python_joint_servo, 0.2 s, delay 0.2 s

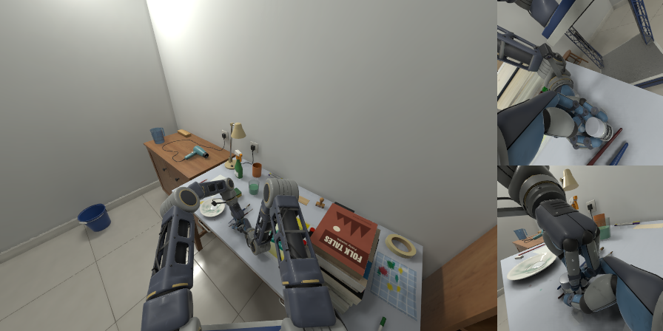R joints 0 71 10 114 161 69 -118, 731 41 17, 36 82 -45, 92 -40 0, 20, tips 12 21 105, 22 54 105, 7 54 105, -8 36 47. L joints 16 79 46 61 -20 78 -124, 724 30 38, 0 0 -100, 79 61 0, 0, tips 14 -50 96, 22 -39 103, 4 -35 99, -9 -36 46. Torso joints 534. Camera 152 -4 794, 83 -4 -56, -5 -100 0
right.servo_j([0.001, 1.232, 0.175, 1.985, 2.817, 1.209, -2.058])
right.gripper.move(0.020)
right.move_thumb(0.012, 0.021, 0.105)
right.move_index(0.022, 0.054, 0.105)
right.move_middle(0.007, 0.054, 0.105)
right.move_ring(-0.008, 0.036, 0.047)
left.servo_j([0.277, 1.375, 0.804, 1.067, -0.341, 1.357, -2.172])
left.gripper.move(0.000)
left.move_thumb(0.014, -0.050, 0.096)
left.move_index(0.022, -0.039, 0.103)
left.move_middle(0.004, -0.035, 0.099)
left.move_ring(-0.009, -0.036, 0.046)
torso.move(0.534)

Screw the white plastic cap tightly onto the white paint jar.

right.servo_j([0.003, 1.232, 0.174, 1.987, 2.815, 1.211, -2.057])
right.gripper.move(0.006)
right.move_thumb(0.013, 0.027, 0.103)
right.move_index(0.021, 0.051, 0.104)
right.move_middle(0.006, 0.052, 0.104)
left.servo_j([0.296, 1.366, 0.799, 1.088, -0.326, 1.311, -2.128])
left.move_thumb(0.013, -0.043, 0.097)
left.move_index(0.021, -0.044, 0.105)
left.move_middle(0.004, -0.042, 0.101)
left.move_ring(-0.009, -0.036, 0.049)
